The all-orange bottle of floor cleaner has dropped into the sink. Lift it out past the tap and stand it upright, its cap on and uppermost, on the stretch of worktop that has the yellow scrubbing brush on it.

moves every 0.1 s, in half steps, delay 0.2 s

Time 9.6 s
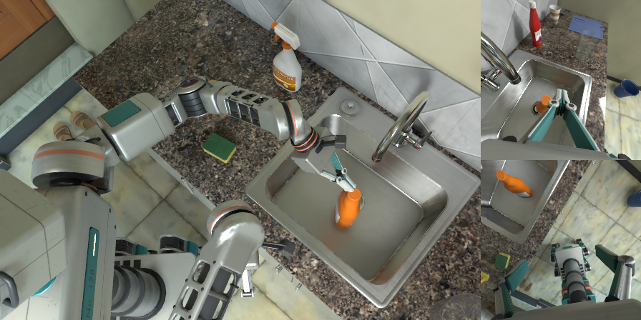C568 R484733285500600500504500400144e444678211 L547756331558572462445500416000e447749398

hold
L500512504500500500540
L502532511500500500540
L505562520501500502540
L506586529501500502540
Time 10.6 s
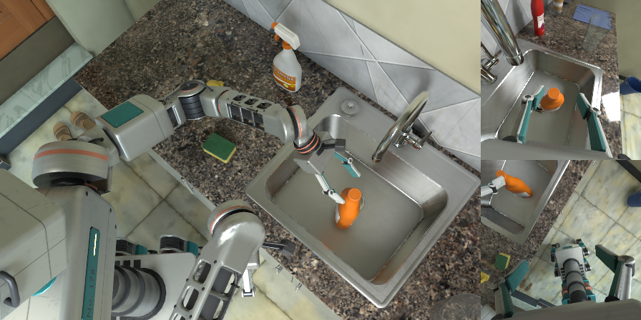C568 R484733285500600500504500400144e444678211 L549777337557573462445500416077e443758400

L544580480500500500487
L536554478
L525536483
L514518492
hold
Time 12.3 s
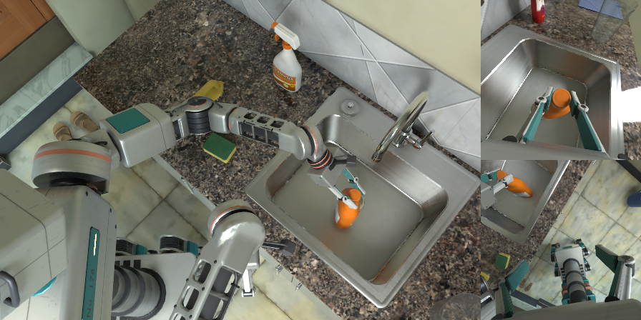C568 R484733285500600500504500400144e444678211 L558796334557573462445500416037e446768393

hold
L496484498
L490462495
L482424490
L473382486
L465356484
L462352483
L462354483
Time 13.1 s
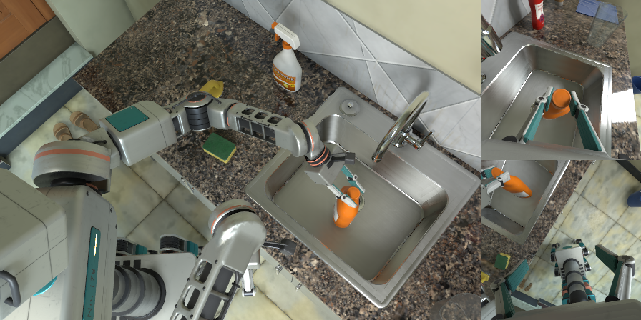C568 R484733285500600500504500400144e444678211 L555784333557573463445501416037e446764394

L462356483
L458356488
L452360498
L440376525
L426398552
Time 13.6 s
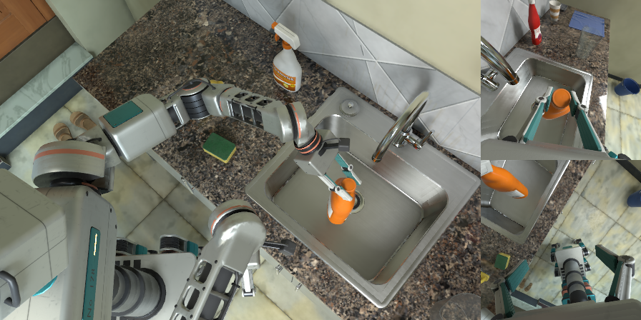C568 R484733285500600500504500400144e444678211 L547755330557573463445500416037e448749396

L416432581
L411460600
L411484612
L412494617
L414498617
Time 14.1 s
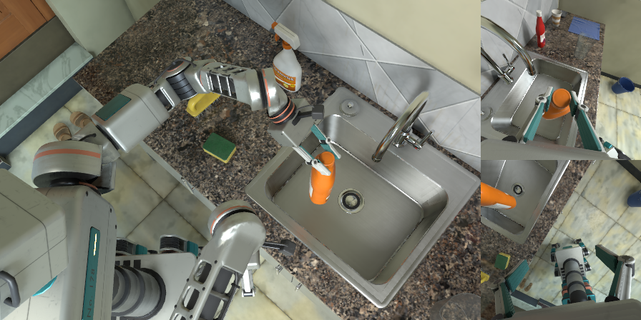C568 R484734285500600500504500400144e444678211 L531739343558573463445501416037e441740407

L414500617
L415500619
L415502619
L416500621
L416500621
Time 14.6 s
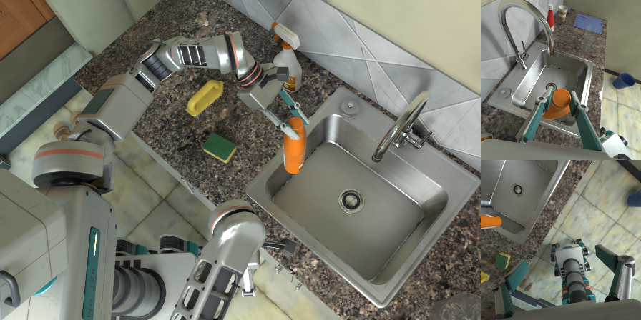C568 R484734285500600500504500400144e444678211 L514739368557573463445501416037e420741424

L416498621
L418500620
L420506619
L422516615
L435538593
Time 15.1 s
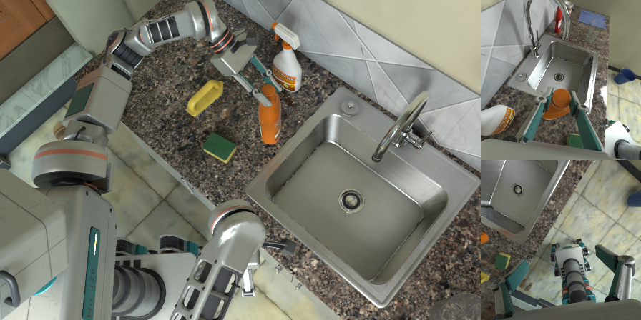C568 R484733285500600500504500400144e444678211 L497740394557573463445500416037e395740435

L453556568
L472558538
L485544518
L494522506
R499500498
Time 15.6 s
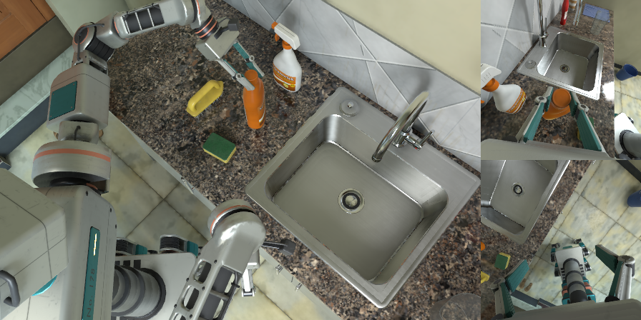C568 R484734285500600500504500400144e444678211 L487750410557573463445500416037e373736438

L498498501
hold
hold
hold
hold
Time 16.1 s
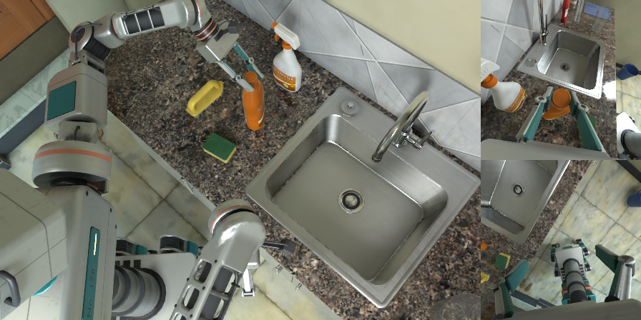C568 R484734285500600500504500400144e444678211 L487752411557573463445500416037e371735438

L497494499
hold
L496492498
hold
hold
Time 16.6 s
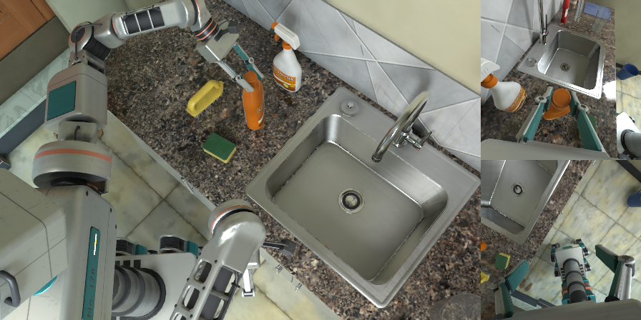C568 R484734285500600500504500400144e444678211 L487752411557573463445500416037e371735438

hold
L499496498
L500500500
L499504498
L498506501
L497508499
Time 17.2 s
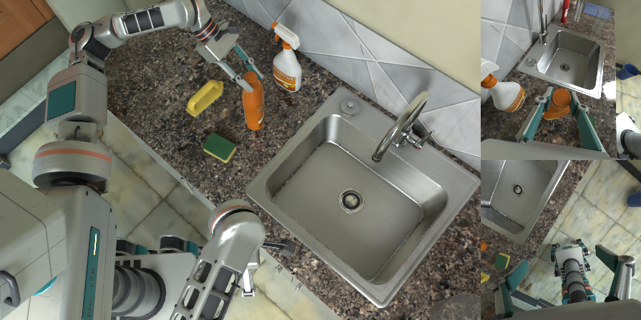C568 R484734285500600500504500400144e444678211 L487752410557573463445500416037e371735438

L497508499
L497508499
L497510499
L500496500
L500496500
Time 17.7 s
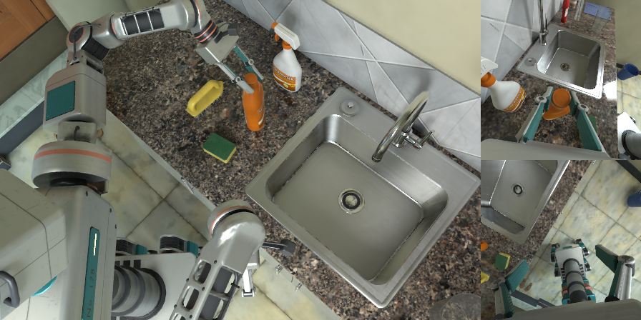C568 R484733285500600500504500400144e444678211 L486754410557573463445501416037e369734438

hold
hold
hold
hold
L499500498500500500522
